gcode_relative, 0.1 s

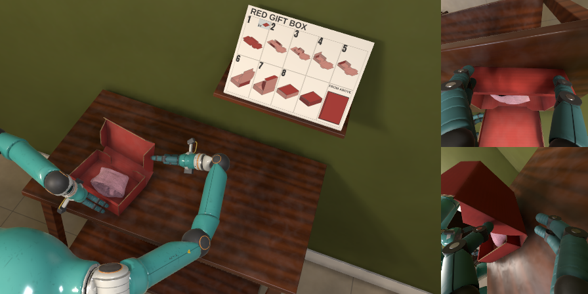R 659 -146 105, 1 93 -37, 68 -28 -68, 70, tips 0 -44 146, 12 43 147, -12 42 147. L 433 34 49, 46 -10 -88, 22 98 1, 126, tips 0 75 146, 12 -74 147, -12 -74 147. Base. Camera -385 -547 1455, 66 12 -74, 32 -94 13

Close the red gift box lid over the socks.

T1 G91 G1 X2.0 Y1.2 Z-2.9 A0.5 B3.3 C-1.3 S70.3
